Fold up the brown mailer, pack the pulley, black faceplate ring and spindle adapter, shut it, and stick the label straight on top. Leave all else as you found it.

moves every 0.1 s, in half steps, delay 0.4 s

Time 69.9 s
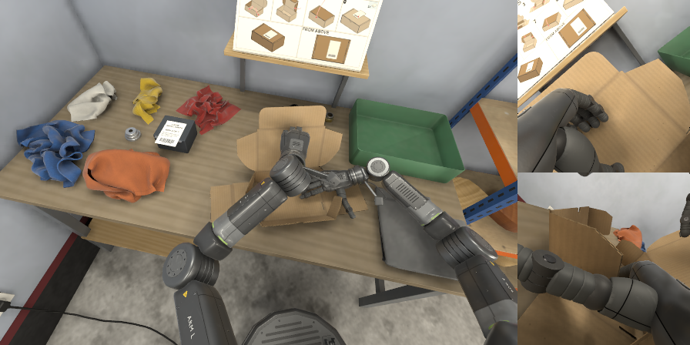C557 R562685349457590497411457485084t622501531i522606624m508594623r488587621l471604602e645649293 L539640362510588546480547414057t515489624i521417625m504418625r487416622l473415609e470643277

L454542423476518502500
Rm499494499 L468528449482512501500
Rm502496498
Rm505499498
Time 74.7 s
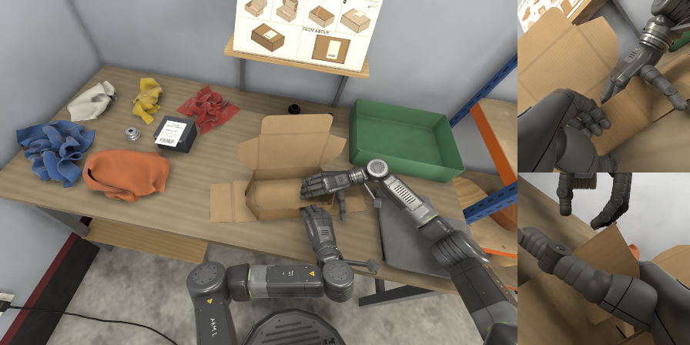C557 R561686351448585508418452468056t622529545i521604625m504594626r487587621l471604602e643653292 L555672320497586550506550414031t515476624i521430625m504431625r487429622l473427609e480661270

Rt493509503
Rt498502501
Rt506491498 Lm500491501
Rt506491498 L498482498500504500500m500492501
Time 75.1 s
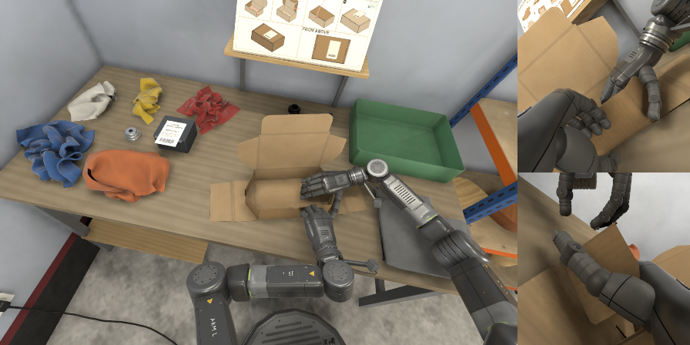C557 R561686351448585508418452468023t607562562i521605625m504594626r487587621l471604602e643653292 L555672320497587550506550414031t515476624i521430625m504430626r487429622l473427609e480661270

Rt506492498 L492452489500508500500
Rt505493498 L488424488500508500500m500494500e489466520
Rt504495498 L490412492m500503499e501458528
Rt504497495 L497428494m500508499
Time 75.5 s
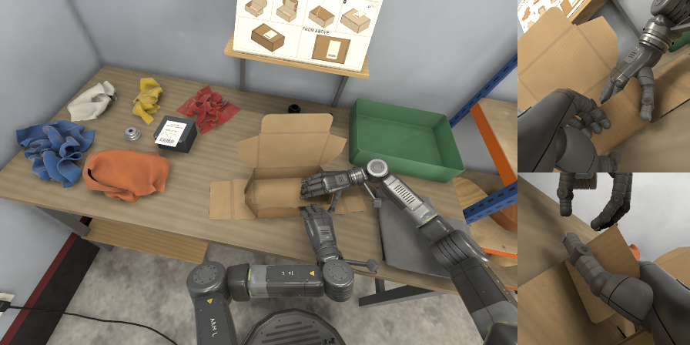C557 R561686351448585508418453468019t603566564i521605625m504595625r487587621l471604602e643653292 L555672320497587550506550414032t515476624i521430625m504428626r487429622l473427609e480661270

Rt503498494 L499462496m500508499
Rt503498493
Rt503499492
Rt502499495
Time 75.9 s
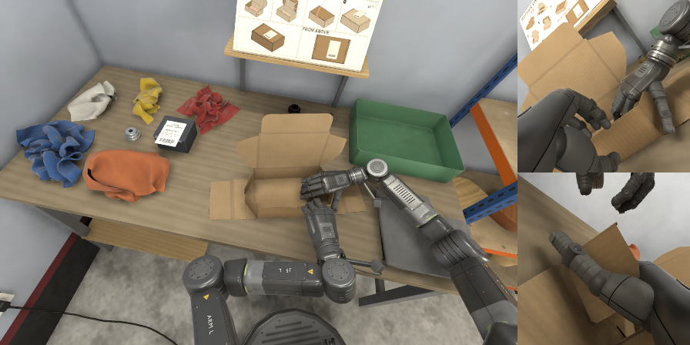C557 R561686351448585508418453468029t610556561i521605624m504595625r487587621l471603603e643652292 L553660318499586550503550414035t515476624i521430625m504422626r487429622l473427609e479656274

Rt501499499
L500498500
Lt500501500i500498500m500501500
Lt500509502i499490502m500510494r501505498l500501500
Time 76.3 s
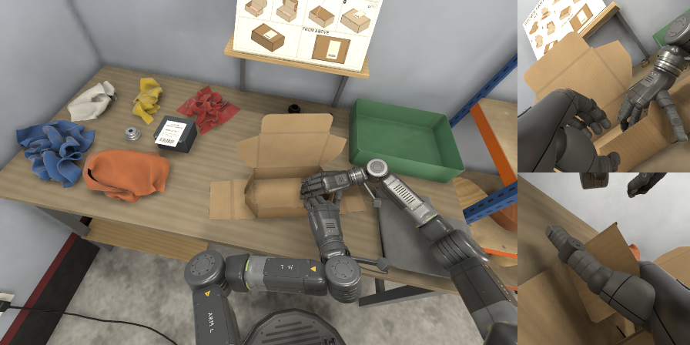C557 R561686351448585508418453468031t614554553i521605624m504595625r487587621l471603603e642652292 L554655318499587550502550413032t515476624i521430625m504429625r487429622l473427609e480654275

Lt500521502i497479502m501520479r502522485l503514496
Lt500529500i495470499m502525460r502528467l507531479
Lt500527497i495477497m501516458r502524453l506532461
Li498485496m501507471r501510460l504518460
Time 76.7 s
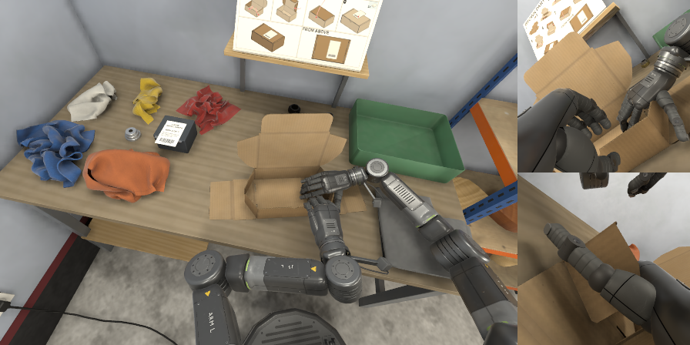C557 R561686351448585508418453468032t615553552i521605624m504595625r487587621l471603603e642652292 L554655318499587550502550414032t515477624i521429626m504430625r487430622l473427609e480654275

Li499494498m501501488r501502480l501503474
Lt500503499m500500496l500500490
Lm500500498r500500498
L481496506496508503500t500495501i499507501r500499497l500500496
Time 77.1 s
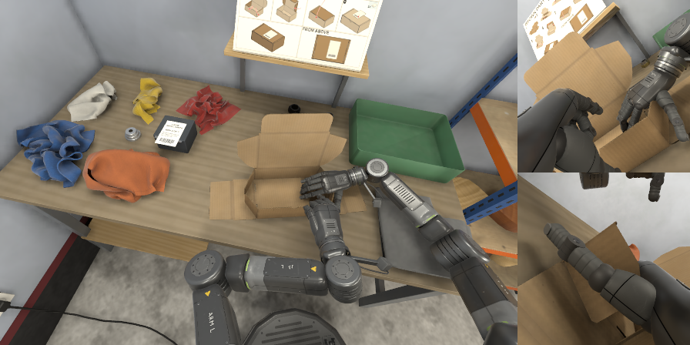C557 R561686351448585508418453468032t615553552i521605624m504595625r487587621l471603603e642652292 L554655318499587550502550414065t515507625i516399625m506456582r490460581l479461580e480654275

L450488515493524505500t500489501i499511501
L421482522492534510500t500485501i499511501
L411480524492538510500t500487497i500511495e365450449
L411480522490540510500t500489491i500513488
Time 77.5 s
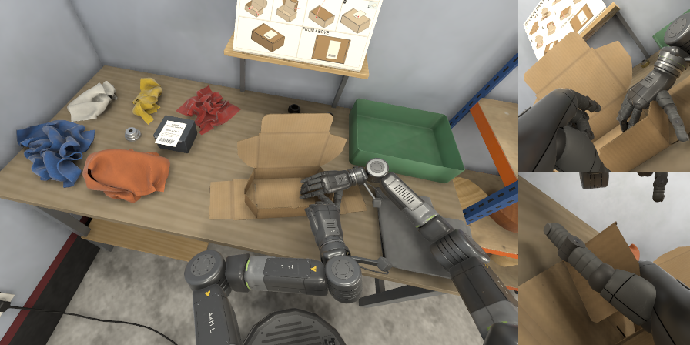C557 R561686351448585508418453468032t615553552i521606624m504595625r487587621l471603603e642652292 L554655318499587550502550413071t515512623i516395624m506456575r490460568l479462563e480654275

L414478521489540508500t501487483i501513483
Rm501500500 L414478521489538508500i501509487
L415478523489538508500t500496491i501503493
L417480523489540508500t499499499i500501500
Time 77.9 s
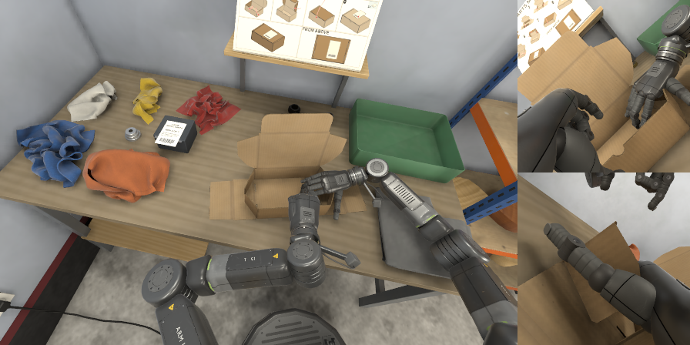C557 R561686351448585508418453468032t615553552i522606624m504595625r487587621l471603603e643652292 L539652322504590544479544413046t515495623i515411623m506457574r490460566l479461560e461648269

L417480523489540508500t500493498i501506498m500500498r500500498l500500498
Rm499500499 L419484523491540508500t500498499i500502499m501500500r500501500l500500499
L421490522494540509500t501493498i501507498m500500498r500500498l500500498
Rm499500500 L425496522493540507500t500502500i499497501m500500501r500500501l500500501
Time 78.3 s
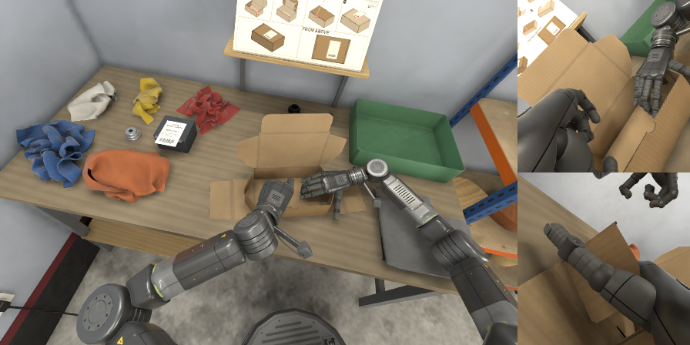C557 R561686351448585508418453468032t615553552i522606624m504595625r487587621l471603603e643653292 L522648326509593536454536419030t516485608i516423608m506457574r490460566l479461560e441636255

L429502521495540507500t500502500
L433508522497540507500
L434514520497542507500i500498500
L438520519499542504500
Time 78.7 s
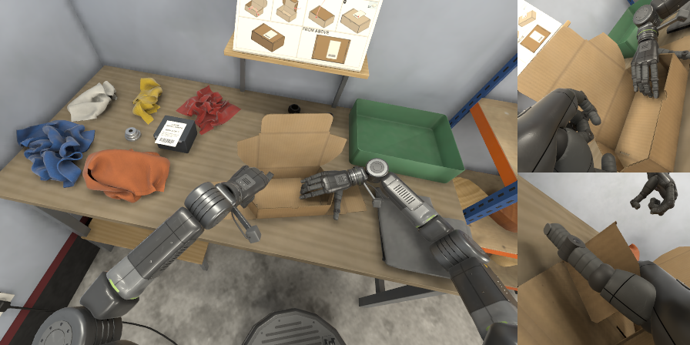C557 R561686351448585508418453468032t615553552i522606624m504595625r487587621l471603603e643653292 L506646330512595528432528433023t516480607i517428607m506457573r490460565l478461558e433627246

L440524519501542504500
L440530519501542506500
L438532519499542506500
L442536518499538506500
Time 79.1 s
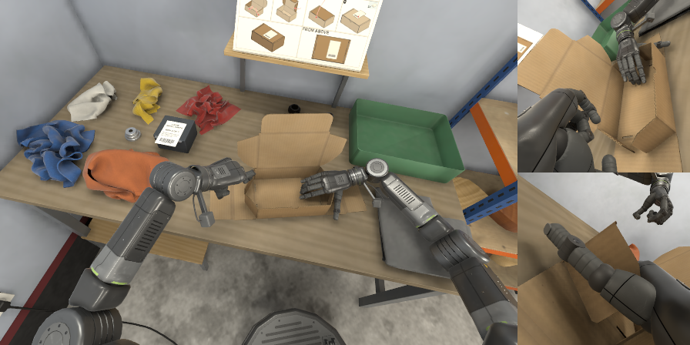C557 R561686351448585508418453468032t615553552i522606624m503595625r487587621l471603603e643653292 L492647334515597522415524453028t516483607i516423608m506457574r490460566l478461560e433627246

L450536513499530506500
L457540508496520509500e519492527
L464542502494510511500
L475534498494504511500
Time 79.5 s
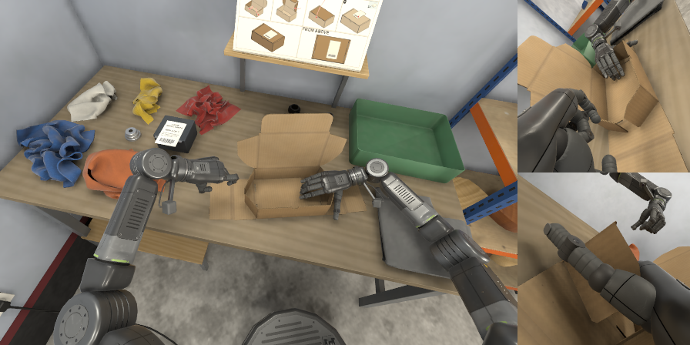C557 R561686351448585508418453468032t615553552i522606624m503595625r487587621l471603603e643653292 L480654337518597517405521479028t516483607i516423608m506457574r490460566l478461560e437629253

L489520498
hold
hold
hold
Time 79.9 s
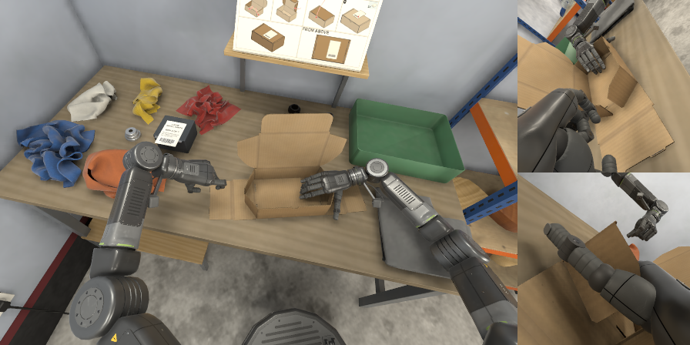C557 R561686351448585509418453468032t615553552i522606624m503595625r487587621l471603603e643652292 L471662338514598512402516491028t516483607i516423608m506457574r490460566l478461560e441628259

hold
Li503505503m500504500r500503501l502502501
Lm500500505r499499507l501499506
Li503505503m499498507r499499507l500499506
Li503496503m499498507r498499507l499499506
Li503489503m499497507r499498507l499499506
Lm500496507r499497507l499498506
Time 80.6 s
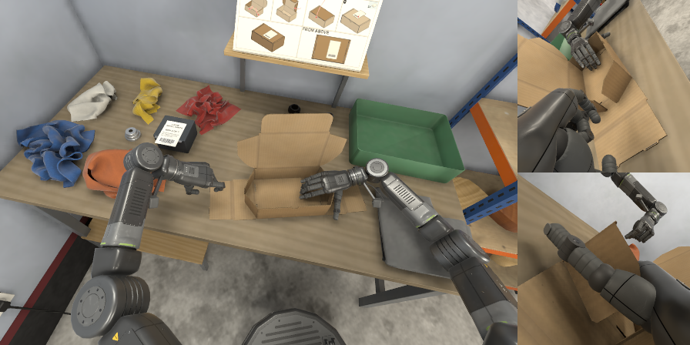C557 R561686351448585508418453468032t615553552i522606624m503595625r487587621l471603603e643652292 L470663338513599511401514491027t516483607i517424608m506457574r490460566l479461560e441628259

Li502489502m500496507r500497507l499498506
Li501489501m500496507r500496507l499497506
Li501489500m500495507r500496507l499497506
Li501488500m500495507r500496507l500496506
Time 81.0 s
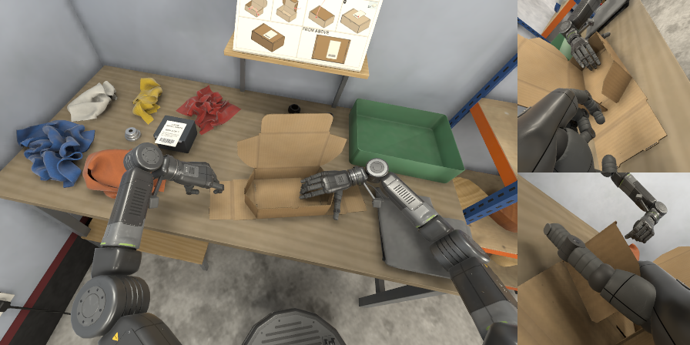C557 R561686351448585509418453468032t615553552i522606624m503595625r487587621l471603603e643652292 L470663338513599511401514491028t516483607i521423613m505456582r489460575l478461568e441628259

Li501488499m500494507r500495507l500496506
Li501488498m499494507r500495507l500495506
Li500488498m500493506r500494506l499495505
L500502500i500488497m500493506r500494506l499495505
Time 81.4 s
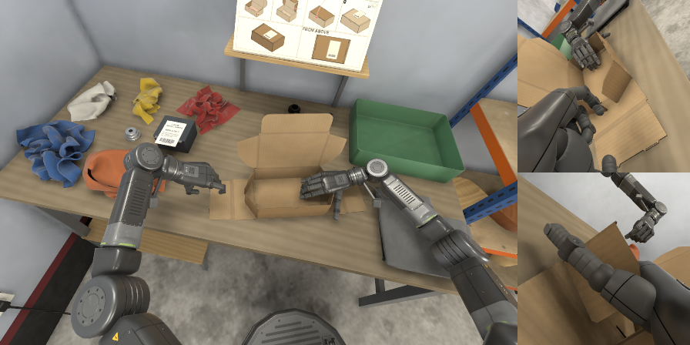C557 R561686351448585508418453468032t615553552i522606624m503595625r487587621l471603603e643652292 L470663338513599511401514491037t516483607i523411615m505452590r489456583l477458574e441628259

L500510502498498500500i500490497m500492506r500493506l500494505
L503516504496496501500i501491497m500492506r500493506l500494505
L503520504494494503500i501494498m500491505r499492505l500493504
L503518504496494503500i501495499m500491505r499492505l499493504
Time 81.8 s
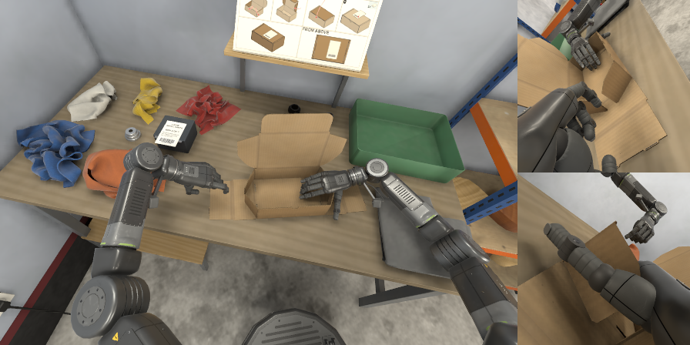C557 R561686351448585508418453468032t615553552i522606624m503595625r487587621l471603603e643652292 L470663338513599511401514491047t516483607i524396613m505444599r488450592l477453582e441628259

L503518504496494503500i500496500m500490504r499491505l499493504
L502518502496496503500i500497500m500490504r500491504l499492503
L502518502496496503500i500496499m500490503r500491504l499492503
L502518502496496503500i500496499m500489503r500490503l499492503
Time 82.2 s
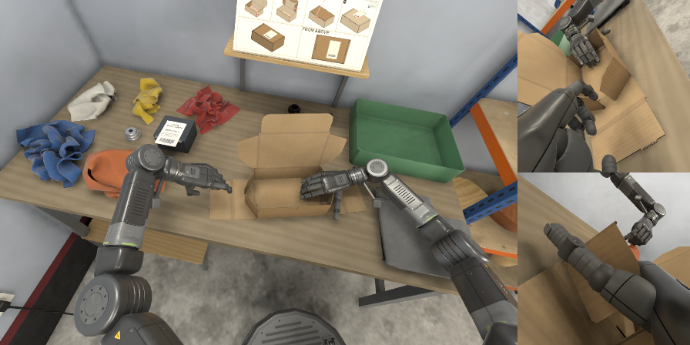C557 R561686351448585508418453468032t615553552i522606624m503595625r487587621l471603603e643652292 L471666338512599509401513489059t516483607i524383610m505435607r488442599l476446588e442629259

L503518504496496501500i500496499m500489502r499490503l499492502
L503518504496496501500i500496499m500489502r499490502l499491502
L503518504496496503500i500496499m500489501r499489502l499491501
L502518502496494503500i500496498m500488500r499489501l498491501
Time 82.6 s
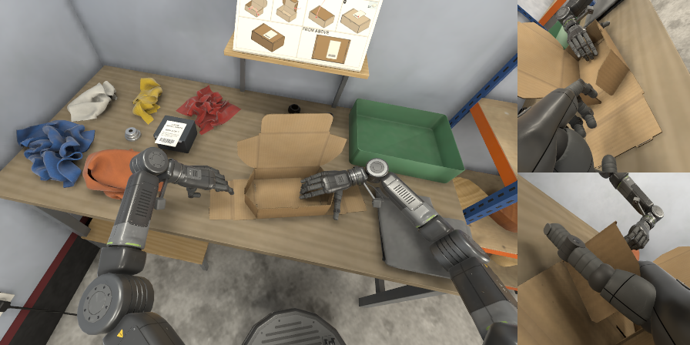C557 R561686351448585508418453468032t615553552i522606624m503595625r487587621l471603603e643652292 L471670339510599507402511485068t516483607i525378609m505421613r488429606l475435593e443630260

L502518502496494503500i500496498m500488500r499489501l498491500
L500518502496496503500i501496498m500488499r499489500l498491500
L501518504496496503500m500488498r500489499l498491499
L503514504i501497498m500489498r500489499l498491499
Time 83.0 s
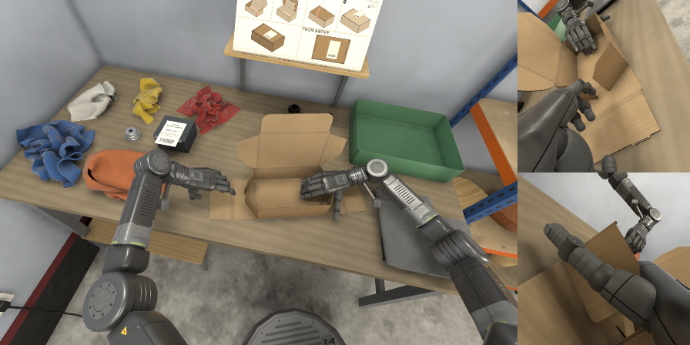C557 R561686351448585508418453468032t615553552i522606624m503595625r487587621l471603603e643652292 L471674340509600504402509482078t516483607i525372608m505408615r487417609l473425596e444632261

Li500496498m500492499r500490499l498493499
Lm500495500r499493499l499495500
Li500497498m500496501r499494500l499496500
Li500496496m500496501r499495500l500496500
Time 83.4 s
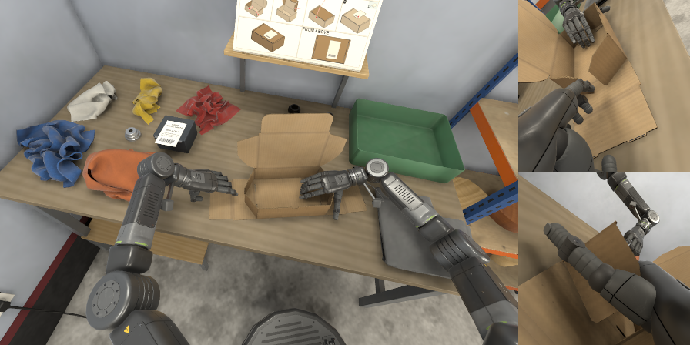C557 R561686351448585508418453468032t615553552i522606624m503595625r487587621l471603603e643652292 L471678340507600502403507478088t516483607i526367605m505393615r486403610l471414596e445633261

L500502500m500496501l500496500
L504516499499498496500m500496500r500496500l500497500
L508530501501498494500m500496500r500496501l499497500
L514532499501500494500m500495500l499497500
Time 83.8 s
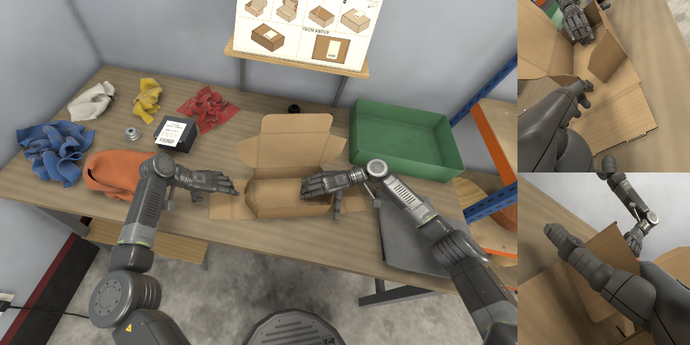C557 R561686351448585509418453468032t615553552i522606624m503595625r487587621l471603603e643652292 L471679340507600502403507478095t516483607i526363603m505384614r485392609l469406596e445633261

L518522501m500496500r500496500l499497500
L521510502m500496500r500496500l499497500
L520508500m500496499r500496500l499497500
L520508500m500496499r500496500l500497500
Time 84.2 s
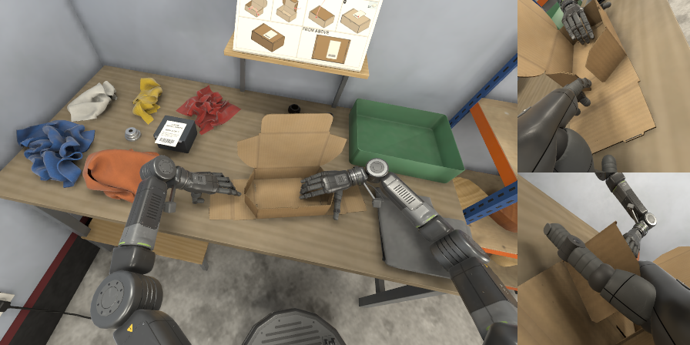C557 R561686351448585508418453468032t615553552i522606624m503595625r487587621l471603603e643652292 L472682340509600502403509477096t516483607i526359599m505378615r485387609l469401596e446635261

L518506501500500498500m500496499r500496499l500497500e500500500
L512498500503500485500m500496500r500496499l500497499
L504490499505500473500m500497500r500496499l499496499
L500486498508500464500m500496499r500496499
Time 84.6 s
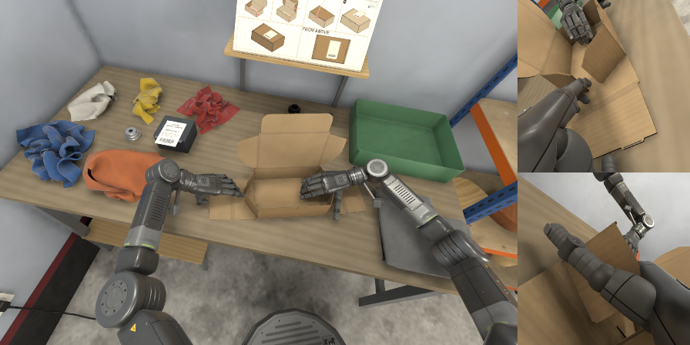C557 R561686351448585508418453468032t615553552i522606624m503595625r487587621l471603603e643652292 L475684341510599503403510477096t516483607i526359599m505373615r485382610l467398596e446637261

L500482498507500462500m500496499r499496499l499497499
L500478498509502462500m500496499r499496499l499497499
L500476500508502464500m500496499r499496499l499497499
L504474499507500470500m500496498r500496499l499497499
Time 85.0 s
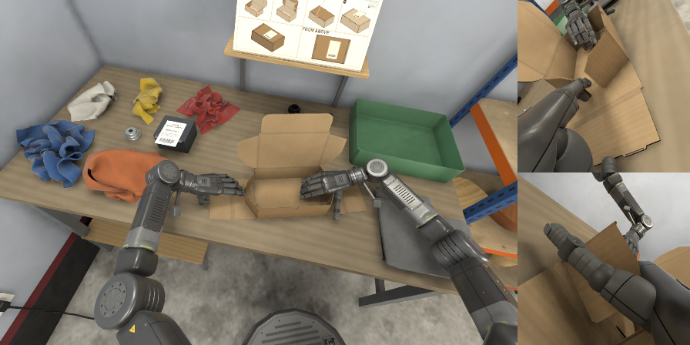C557 R561686351448585508418453468032t615553552i522606624m503595625r487587621l471603603e643652292 L477683341518598504404518477096t515484607i526359599m505368614r484377609l467393595e446637261

L510470500504500479500m500496498r500496499l499497499
L518464501504500487500m500496498r500496498l499497498
L527460501503500491500m500496498r500496498l499497498
L533462502501500492500m500496498r500496498l499497498
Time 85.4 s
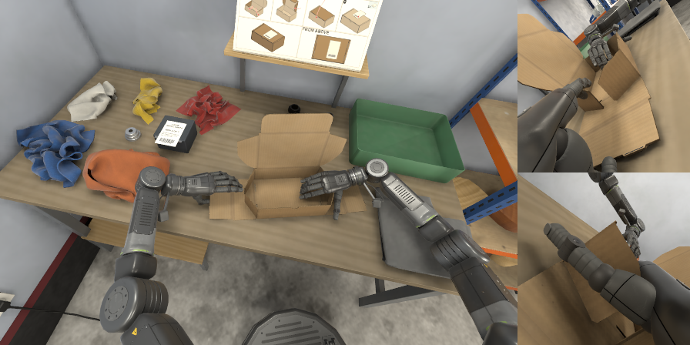C557 R561686351448585509418453468032t615553552i522606624m503595625r487587621l471603603e643652292 L477679341541590510412543480096t516484607i526359599m505363612r483371607l466389594e447641260

L539464503500502490500m500496498r500496498e498498498
L545470504502502489500m500497498r500496498l500498499e500502500
L549478503502502489500m500496497r499496497l500498499e502506500
L551490503m500496497r499496497l500498498
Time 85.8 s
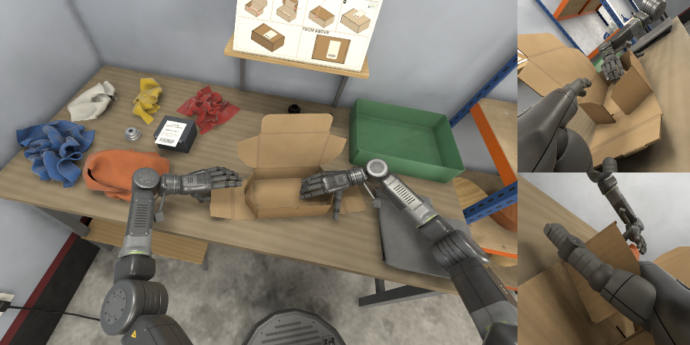C557 R561686351448585509418453468032t615553552i522606624m503595625r487587621l471603603e643652292 L478674341550586513417552480096t516485607i526359599m505358610r483367606l465386592e447642259

L545500504500502498500r499496496l499497498
L506520499498504513500m500497498r500496497
L460540493497508527500m500497497r500497497l499498499
L435554487498512535500l499498498
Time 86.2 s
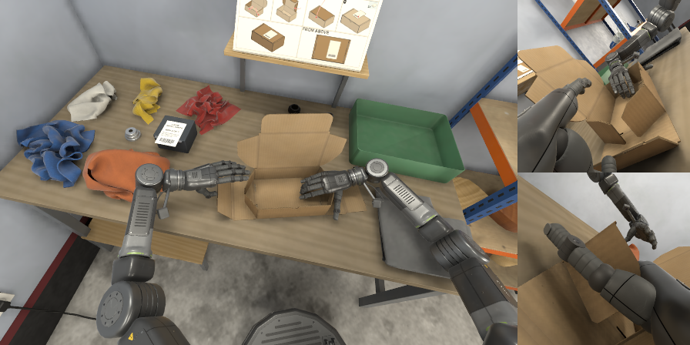C557 R561686351448585508418452468032t615553552i522606624m503595625r487587621l471603603e643652292 L483666341555582514420557481096t515483607i526359599m505353608r483361603l464383590e446641258

L438558485500518535500
L453552488500516535500l500499499
L464542492498510537500
L481526495498504525500
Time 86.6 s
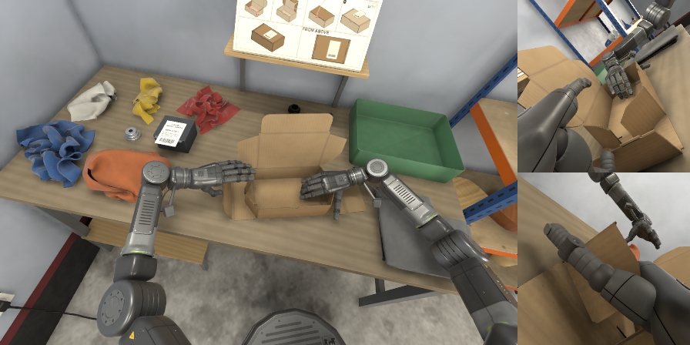C557 R561686351448585508418452468032t615553552i522606624m503595625r487587621l471603603e642652292 L487665341552584513417553482096t516478606i526359599m505349604r482356599l463379588e446640259

hold
Ll500500499
L500498500
Ll500500499
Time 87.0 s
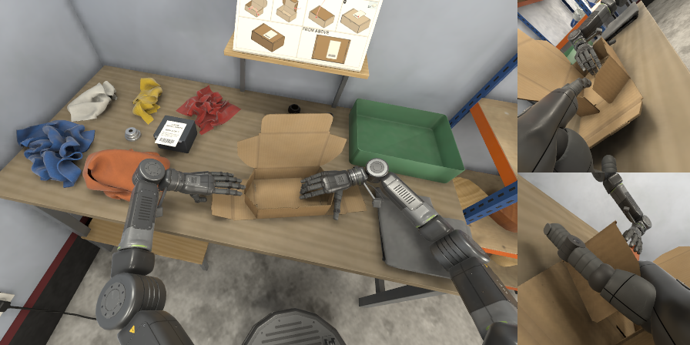C557 R561686351448585508418453468032t615553552i522606624m503595625r487587621l471603603e643652292 L474677339528596508405529491096t516483607i526359599m505347602r482355598l462377586e446637261

L506504501499500504500l500500501
L516512501499500508500l500500501
L529516501500500510500
L535512502499498508500l500500499e498500498
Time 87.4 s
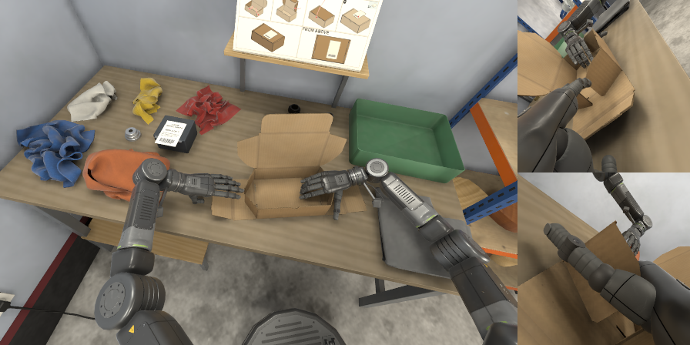C557 R561686351448585508418453468032t615553552i522606624m503595625r487587621l471603603e643652292 L472679338524597508403525492096t516483607i526359599m505347602r482355598l462378586e446637261

L539506503499500506500l500499498
L539502503499500506500l499498497
L543500502499500506500
L543500502499500506500i501500501r501499499
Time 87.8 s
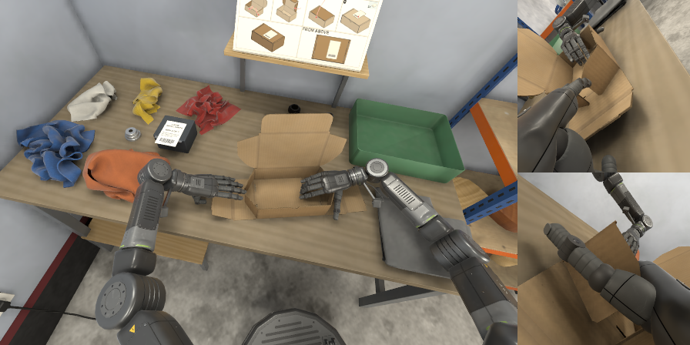C557 R561686351448585508418453468032t615553552i522606624m503595625r487587621l471603603e643652292 L475681338520598507402520491096t516483607i526359599m505347602r482355598l462377586e446637261

Rt500498500 L543500502499502508500i501501502m500501502r500499499l499497496
Rt501495500 L539496503500502510500i502501502m500503505
Rt502494500 L535492502499502514500i502499499r499499499
Rt503495497 L533488502499502516500i502496496m501508509r498498499
